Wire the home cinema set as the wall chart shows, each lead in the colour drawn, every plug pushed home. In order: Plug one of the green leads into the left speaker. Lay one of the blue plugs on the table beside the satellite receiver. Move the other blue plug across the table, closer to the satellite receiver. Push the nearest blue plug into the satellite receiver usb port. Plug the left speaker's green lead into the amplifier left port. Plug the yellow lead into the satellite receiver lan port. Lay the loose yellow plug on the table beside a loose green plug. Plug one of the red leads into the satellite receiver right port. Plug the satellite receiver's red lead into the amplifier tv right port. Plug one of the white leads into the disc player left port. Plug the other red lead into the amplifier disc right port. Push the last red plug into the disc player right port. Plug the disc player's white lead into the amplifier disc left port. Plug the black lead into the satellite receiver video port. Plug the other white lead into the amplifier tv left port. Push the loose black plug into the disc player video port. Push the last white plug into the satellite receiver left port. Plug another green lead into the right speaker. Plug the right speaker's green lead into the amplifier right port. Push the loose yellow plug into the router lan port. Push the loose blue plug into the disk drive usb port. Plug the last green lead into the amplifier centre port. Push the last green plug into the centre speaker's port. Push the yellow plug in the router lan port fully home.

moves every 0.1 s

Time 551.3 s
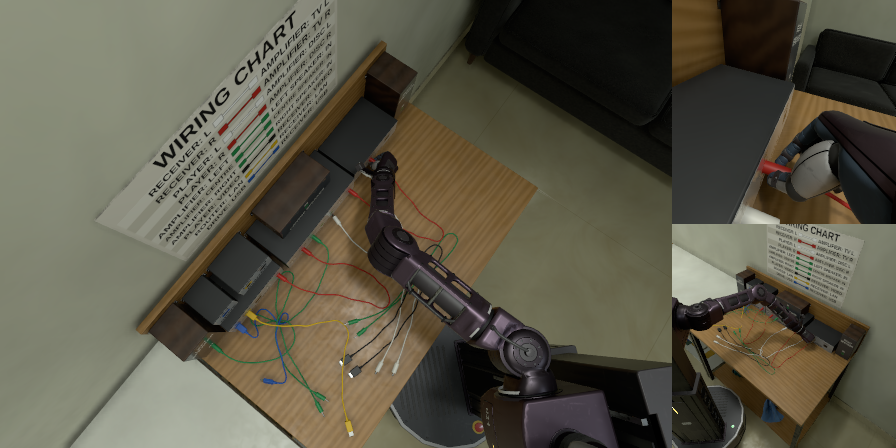C575 R529799377463586534567500574000t513531604i513550606m505538553r491536547l482535543e530719292

R500499500500497501500t500501500i500499500
R501499500t500498500i500502500
R501498500500497500500t500497500i499504500
R502496498500497500500t501493499i500507499m500500502r500500501l500500501
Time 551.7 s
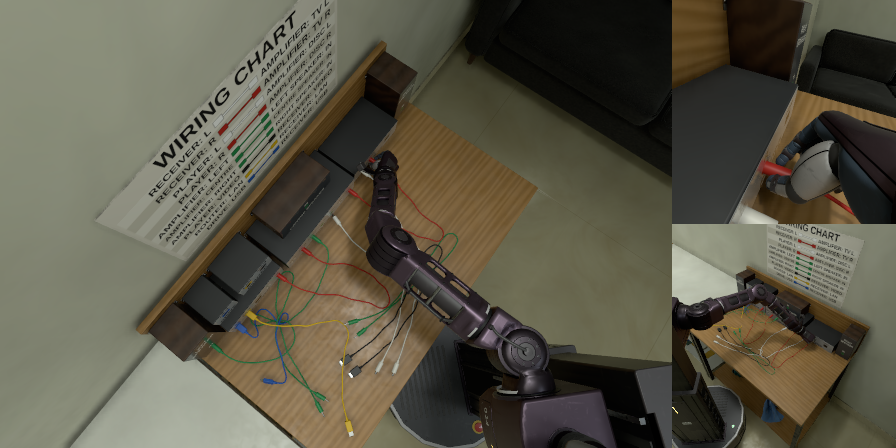C575 R529798377461586532563500577006t512527604i513553606m505538553r491536547l482535543e530719292

R505493496500498500500t501492500m500497504r500498505l501498503
R507488494500498500500t500494500i500503500m500500504r500499503l500499503
R509484493500498500500t500498500m500500506r500498505l500498504
R512479491500498500500m500500505r500499504l500499503
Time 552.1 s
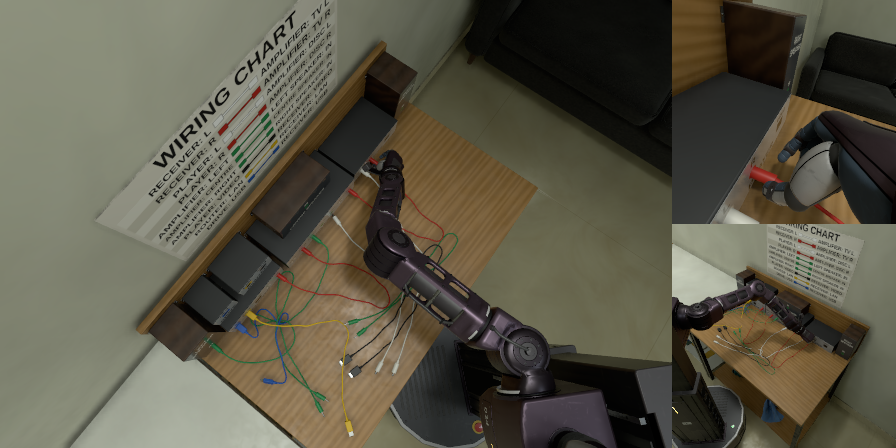C575 R532793375460586531561500579013t513521604i513558606m505537558r491534552l481533547e528715290

R513478490i500499500m500500504l501499503
R509485493m500500503e499487499
Rr500500501e501494501
R501499499r500500501l500500501
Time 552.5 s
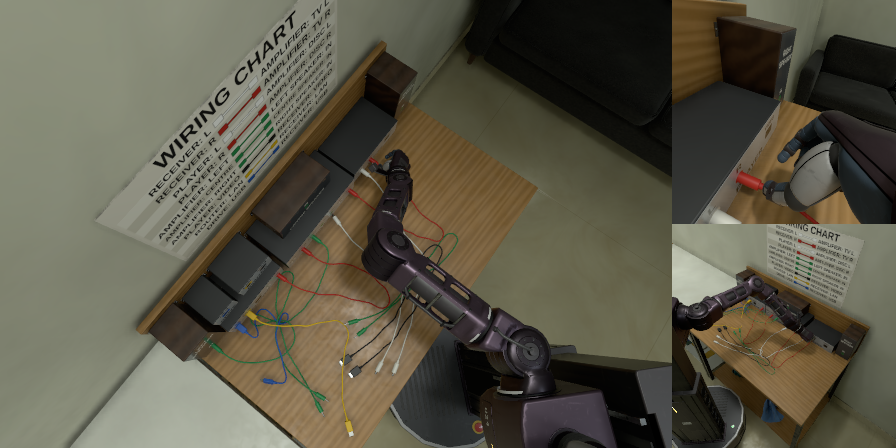C575 R535788372460586530561500579013t513521604i513557606m505537562r491534555l482533549e526710288

hold
R499499497i500499500
R496499491t500507499i501491498m500500499
R492498484t500502501i500498500m500500501
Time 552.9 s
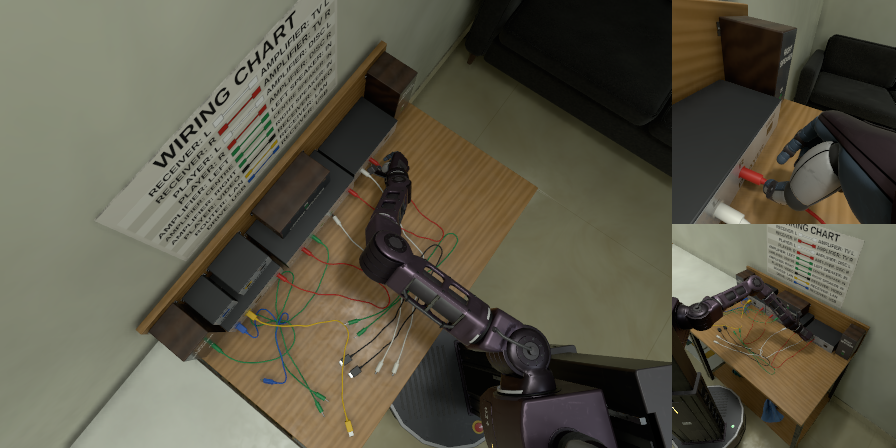C575 R534788370460586530561500579008t513524604i513553605m505537562r491534555l482533550e525710287

R487496475500502499500t501510498i502489497m500500499r500500499l501500499
R483495468500504499500t500498501i499503501m500500501r501500500l501500500
R478496461500506500500
R476497457500507500500r500500501
